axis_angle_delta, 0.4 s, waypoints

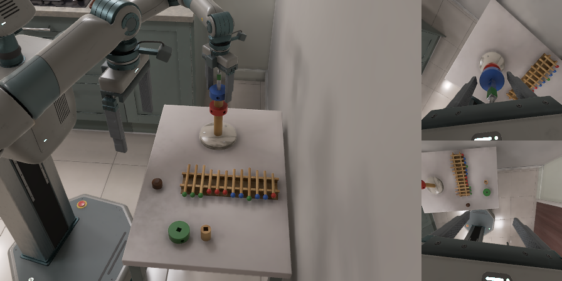R 498 -155 483, 0 0 -100, 0 -100 0, 128. L 546 358 219, 0 0 -100, 84 -54 0, 88. Base. Camera 861 -749 1082, -22 69 -69, 95 30 0

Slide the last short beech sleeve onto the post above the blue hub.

right position: 0.0 0.0 0.0; rotation: 0.50 -0.86 0.11 0.1
left position: -1.3 -2.7 3.7; rotation: -0.24 -0.03 0.97 0.7
base: 0.1 0.0 0.0
